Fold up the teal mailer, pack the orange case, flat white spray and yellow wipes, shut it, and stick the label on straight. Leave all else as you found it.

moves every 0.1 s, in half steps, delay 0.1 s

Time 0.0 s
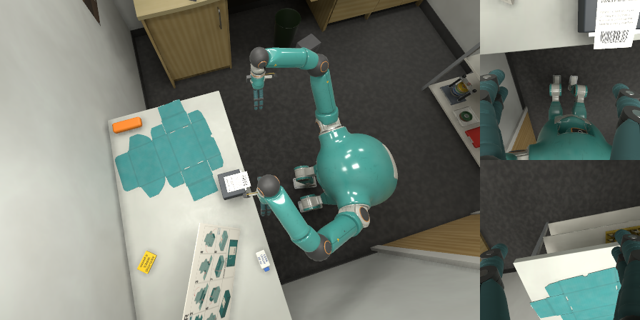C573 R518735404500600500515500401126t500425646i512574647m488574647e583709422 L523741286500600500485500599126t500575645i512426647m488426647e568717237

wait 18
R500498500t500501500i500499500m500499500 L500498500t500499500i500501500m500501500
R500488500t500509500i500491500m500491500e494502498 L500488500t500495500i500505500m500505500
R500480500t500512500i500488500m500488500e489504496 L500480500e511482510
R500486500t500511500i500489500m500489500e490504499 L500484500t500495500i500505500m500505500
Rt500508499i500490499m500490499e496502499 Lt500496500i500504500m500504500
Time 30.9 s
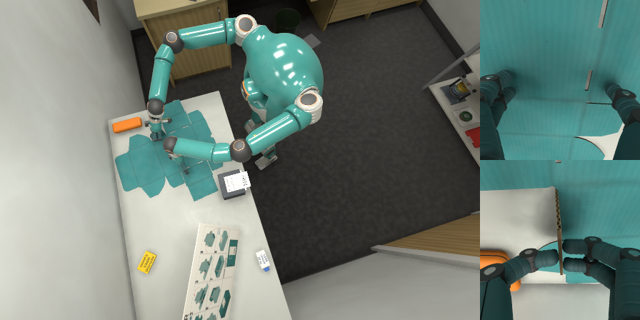C573 R385777370463591482542499409001t500491625i512509627m488509627e425705450 L425784336495600499542501409113t500566645i512435646m488436647e500712325

R496508501t500499502i500501502m500501502 L502510501498500499500i500508502
R497508501t500507497i500495498m500495498 L502504501t500492502
R499508502t500513492i500491494m500491494 L502496501
Rt500501502i500499501m500496501 L502490501
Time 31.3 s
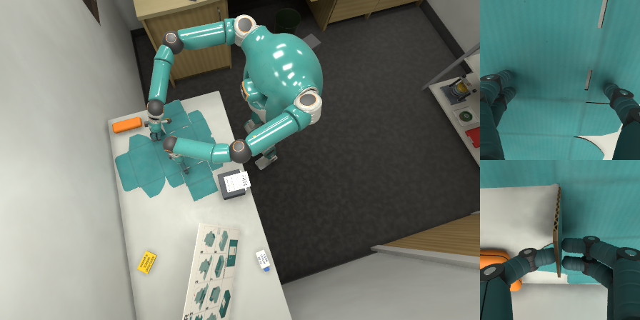C573 R384777370463591482542499409002t500490628i512509630m488509630e425705450 L425783336495600498542500409108t500562646i512437647m488436647e500711325

R499508502t500500501i500499500m500499500 L500488500t500503499i500500501
R499510502t500505498i500495498m500495498 L500494500t500507499i500495499
Rt500510493i500491495m500492495 Lt500507498i500494498
Rm500492495
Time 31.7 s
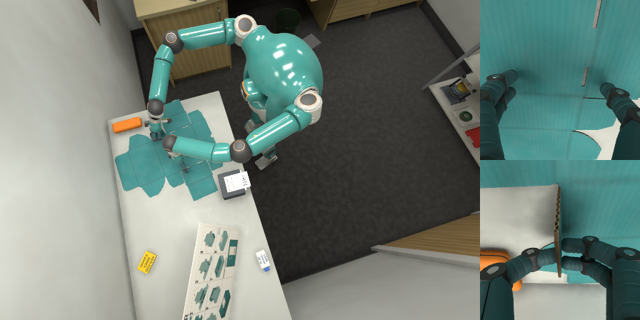C573 R384778371463591482542499409000t500492628i512508629m488507630e425705450 L425781336495600498542500409107t500562647i512439648m488436647e500710324

Rt500510493i500491495m500491495
Rt500510494
hold
L500506500
L500510500
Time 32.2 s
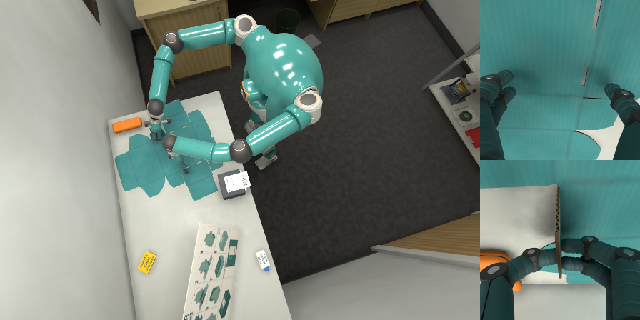C573 R384778370463591482542499409000t500492628i512508629m488507629e425705450 L425781336495600498542500409112t500565645i512436646m488436647e500710324

hold
hold
hold
R504486501508500503500 L504486501506500502500
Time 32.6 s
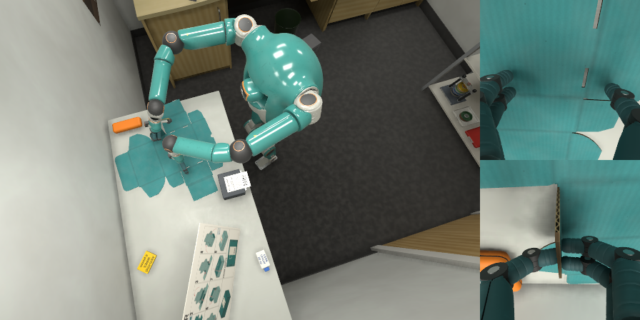C573 R384778370463591482542499409000t500492628i512508629m488507629e425705450 L425781336495600498542500409112t500565645i512436646m488436647e500710324

R506464500513500504500 L506470500511500504500
R508446494515500507500 L508460496515500507500
R510452495515500505500 L509466497513500506500
R507472498 L504482499508500503500
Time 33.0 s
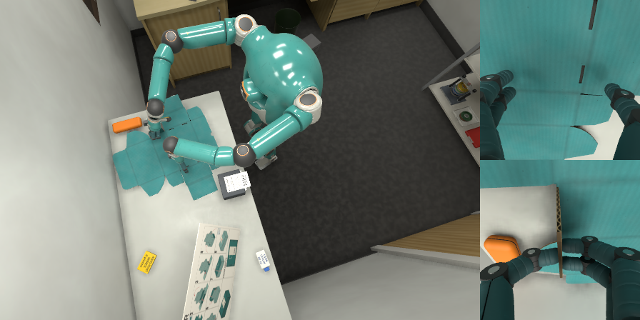C573 R386768370459591491542510410000t500492628i512508629m488507630e426699446 L427774336491599507542510410112t500565645i512436646m488436647e505707318

L500496500
R498502499
hold
hold
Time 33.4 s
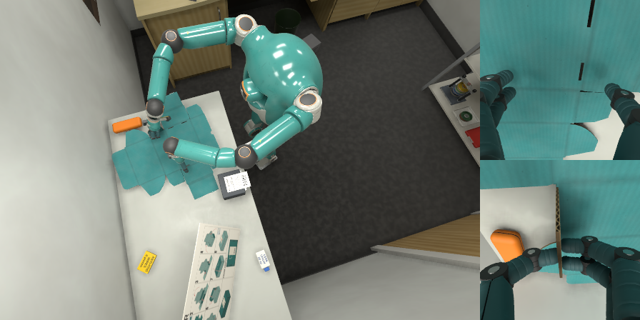C573 R386767370459591492542511410000t500492628i512508629m488507630e427699446 L426773336491599508542511410112t500565645i512436646m488436647e505707318

hold
R502504501
R500506500 L500502500
R500504500
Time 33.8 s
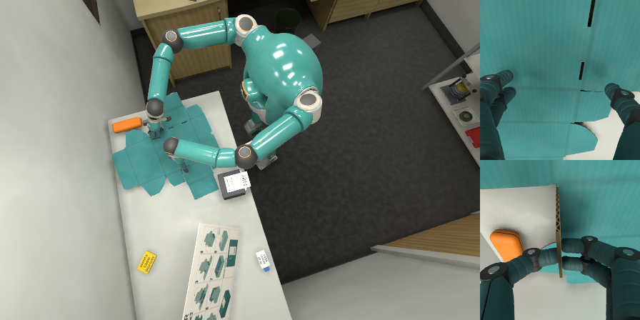C573 R386767370459591492542511410000t500492628i512508629m488507630e427699446 L426773336491599508542511410112t500565645i512436646m488436647e505707318

hold
hold
hold
R495500521e496490518 L495500521502500501500
R488498540502498501500e492486537 L490500543
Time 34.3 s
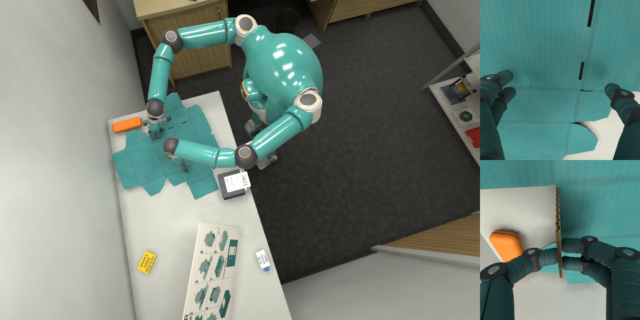C573 R386767370459591492542511410000t500492628i512508629m488507630e427699445 L427773336491599508542511410112t500565645i512436646m488436647e505707318

R483496549e492490544 L487498552500498500500e482492523
R485500550e492494544 L487500552500498500500
R485498550e494492544 L485498550
R486500548 L488502549502500501500
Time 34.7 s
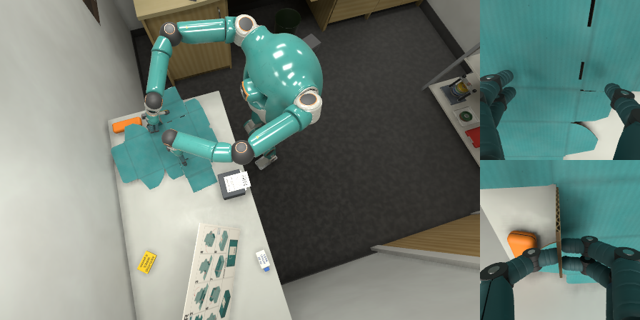C573 R383766381459591492543512410000t500492628i512508629m488507630e424696457 L423772348490599508543512410112t500565645i512436646m488436647e500706324

R486498548502498501500 L490500549502498501500
R490496547 L493500551
R509498541 L511500544
R530500531 L531500534
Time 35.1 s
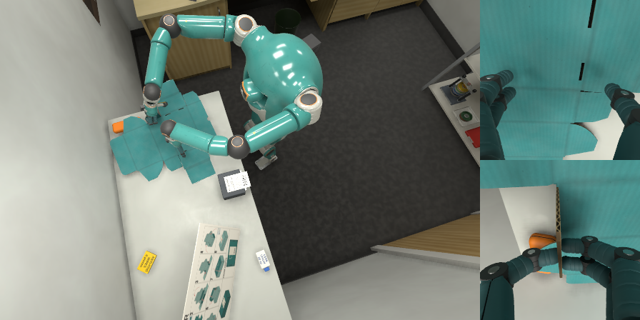C573 R380766392458591493543513411000t500492628i512508629m488507630e424694466 L422772358490599509543512411112t500565645i512436646m488436647e498706328

R542500525500498500500 L545500524500498500500
R544500519 L548502520e520486471
R547502518 L548502520
R546502520 L546500520
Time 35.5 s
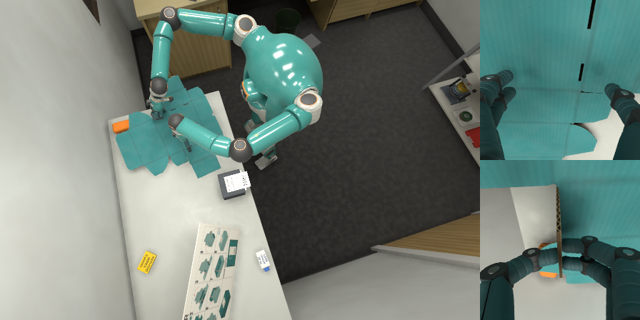C573 R390766397458590492544512411000t500492628i512508629m488507630e424693473 L431772364490599508544512411112t500565645i512436646m488436647e502703322

R546502520501498498500 L548502520
R546502520e504488520 L548502520501498498500
R546502520 L548502520
R547500518500498500500 L548502520
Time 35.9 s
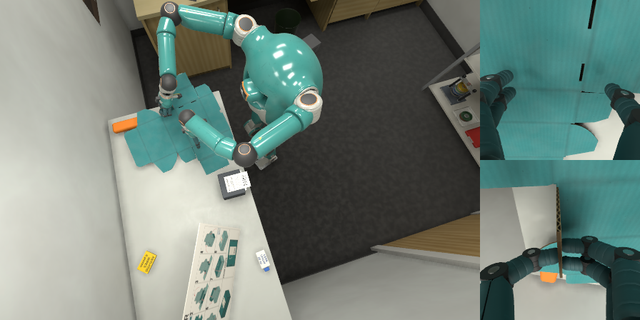C573 R400766401459591492545512411000t500492628i512508629m488507630e425691478 L442772369490599509545512412112t500565645i512436646m488436647e506703317

R547500518 L546500520500498500500
R542502518 L544500521e512488489
R526502511 L528502511
hold
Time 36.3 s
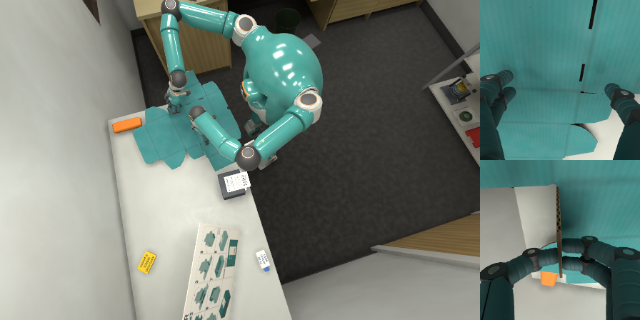C573 R409766405458591491546512412000t500492628i512508629m488507630e426690480 L452772373489599508546512412112t500565645i512436646m488436647e508701314

L500502500
hold
hold
hold
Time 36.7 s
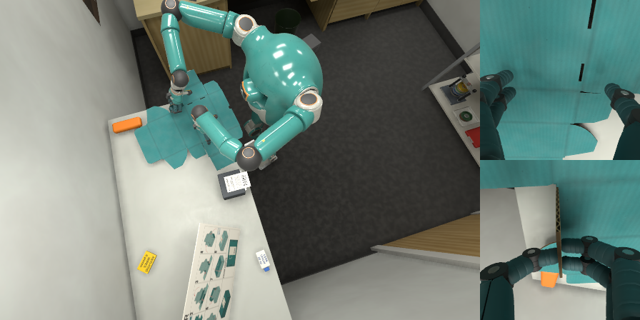C573 R410767405459591491546512412000t500492628i512508629m488507630e426690480 L452773373490599508546512412112t500565645i512436646m488436647e508701314

R500498500 L499498502
R499498502
R499498502 L499498502
hold
hold
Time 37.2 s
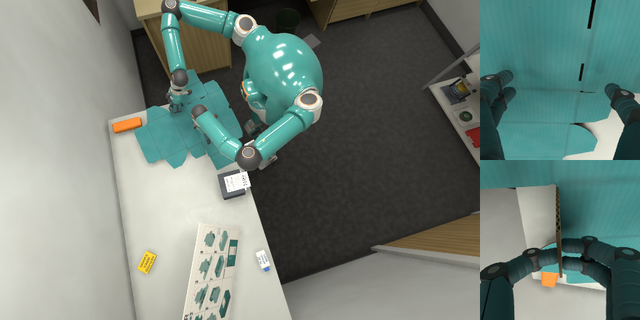C573 R410766405459591491546512412000t500492628i512508629m488507630e426690481 L452772373490599508546512412112t500565645i512436646m488436647e508701315

hold
R504516501494500498500 L502512501496500499500
R505532504491500495500 L504522501491502495500
R504538506491500495500 L503528503489502494500
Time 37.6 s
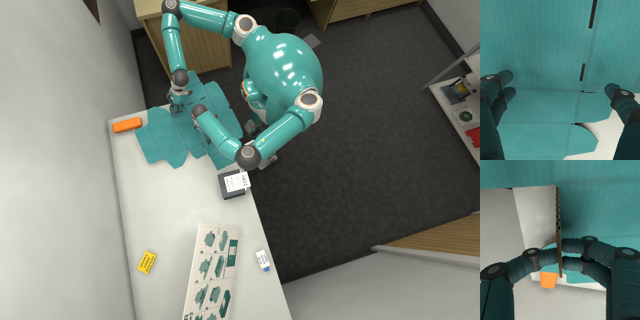C573 R410770406460591488546508411000t500492628i512508629m488507630e426692482 L452775373492599505545509411112t500565645i512436646m488436647e507701316

R504536506491500495500 L503526503491500495500
R505538504489500494500 L506526502491500495500
R505534504491500495500 L504526501491500497500
R503522503494500498500 L501516503494500498500
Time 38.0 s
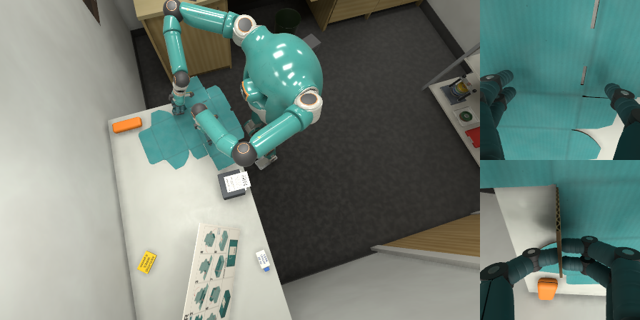C573 R411778406464591482546501411000t500492628i512508629m488507630e426697486 L453780374495600498545501411112t500565645i512436646m488436647e503703320

hold
Rt500510493i500492496
hold
L500500500
R500500500500500500500
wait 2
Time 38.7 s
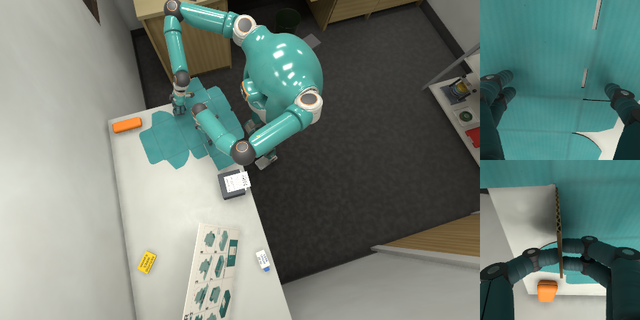C573 R411778406464591481546499411000t500492628i512508629m488507630e426697486 L453781374495600498545500411112t500565645i512436646m488436647e503704320

hold
R500500500
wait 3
Rt500508495i500494497m500493496
Rt500503498i500498499m500497499
Rt500499500i500501500m500501500
Rt500498500i500502500m500502500
Rt500497500i500503500m500504500
Rt500496500i500504500m500504500
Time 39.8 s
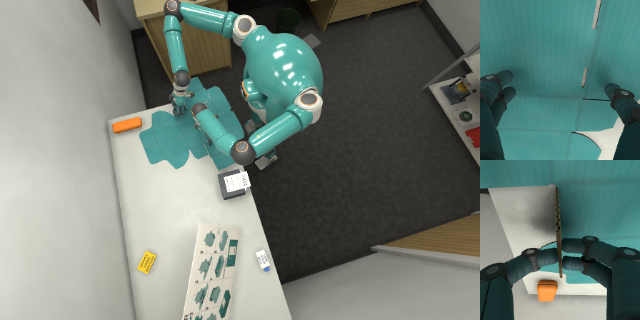C573 R411778406464591481546499411001t500491628i512509630m488509630e426697486 L453781374495600498545500411112t500565645i512436646m488436647e503704320

Rt500491501i500507500m500508500
Rt500493501i500506501
Rm500505501
hold
